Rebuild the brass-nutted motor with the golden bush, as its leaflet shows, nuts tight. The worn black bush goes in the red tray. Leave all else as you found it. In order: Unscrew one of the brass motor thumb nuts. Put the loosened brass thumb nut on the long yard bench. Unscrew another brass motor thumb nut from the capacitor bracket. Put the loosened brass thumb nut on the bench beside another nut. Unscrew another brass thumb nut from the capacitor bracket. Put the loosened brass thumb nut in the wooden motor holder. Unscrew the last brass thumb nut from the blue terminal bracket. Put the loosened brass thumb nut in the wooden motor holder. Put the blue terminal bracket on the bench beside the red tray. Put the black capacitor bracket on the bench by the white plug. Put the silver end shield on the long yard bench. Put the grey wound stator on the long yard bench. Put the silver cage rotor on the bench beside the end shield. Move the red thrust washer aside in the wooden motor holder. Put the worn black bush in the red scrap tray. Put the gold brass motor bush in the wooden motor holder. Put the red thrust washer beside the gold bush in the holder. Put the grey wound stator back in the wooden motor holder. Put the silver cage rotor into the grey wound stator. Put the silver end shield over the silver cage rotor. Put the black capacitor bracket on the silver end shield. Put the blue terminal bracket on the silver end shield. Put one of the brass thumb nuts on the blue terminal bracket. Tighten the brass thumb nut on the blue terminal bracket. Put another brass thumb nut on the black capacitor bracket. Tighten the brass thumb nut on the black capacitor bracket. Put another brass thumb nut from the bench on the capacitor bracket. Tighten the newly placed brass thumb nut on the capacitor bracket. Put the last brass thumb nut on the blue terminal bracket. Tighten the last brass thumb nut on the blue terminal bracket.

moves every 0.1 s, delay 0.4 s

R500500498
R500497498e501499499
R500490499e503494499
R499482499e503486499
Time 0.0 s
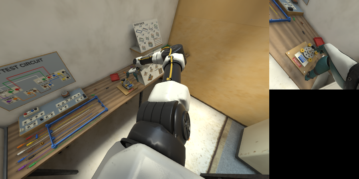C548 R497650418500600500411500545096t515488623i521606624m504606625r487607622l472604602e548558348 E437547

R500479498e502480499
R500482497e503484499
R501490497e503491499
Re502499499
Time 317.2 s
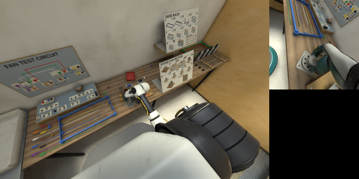C555 R491681343500600500402500519039t516520625i524574626m506574626r490543556l478542551e544637268 E471555

R499497500l500500502
R499494500r500500502l500500502
R499489499t499501500m501500500
R499485499r500500502
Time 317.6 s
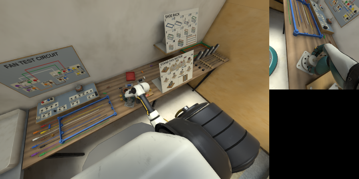C555 R491681343500600500402500519047t516516625i524578626m506578626r490541560l478541555e544637268 E471555

R499486499r500500502l500500501
R499489500r500500502
R499494500
Rl501499501
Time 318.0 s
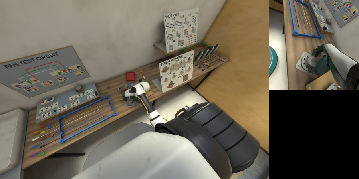C555 R491677343500600500402500519046t515516625i523577626m506577626r490540564l478540558e545637268 E471555

hold
hold
R500495499t500505500i500495500m500494500
R500488499
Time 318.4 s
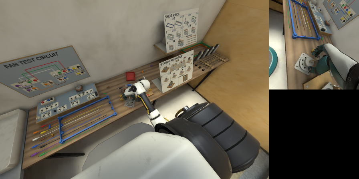C555 R491673343500600500402500519046t515517625i523577626m507577626r490540566l478540559e545637269 E471555

R499475500t500505500i500495500m500494500
R501465502500501500500t500505500i500494500m500494500
R509462511500505500500t500504500
R519468521500511500500t500501500i500499500m500499500
R528482529499516500500t500506499i500497499m500497499r500500499l500500499
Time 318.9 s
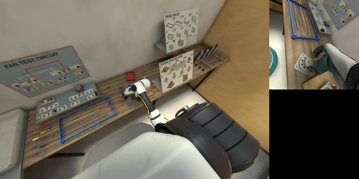C555 R491671343500600500402500519038t515520625i523573626m507573626r490540566l479539560e545637269 E471555

R531493534500518500500t500502500i500499500m500500499r499500500l500501500
R533500535500519500500l500500501
R533501535500519500500m500501500r500500501l500500501
R533503535500519500500
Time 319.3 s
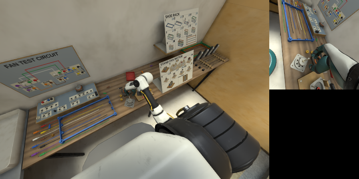C555 R495657347500600500403500526029t515524625i523568626m507568626r490540566l479539560e551635276 E471555

R532506534501519499500
R526520528501515499500
R518536520501511500500
R509547510500506500500
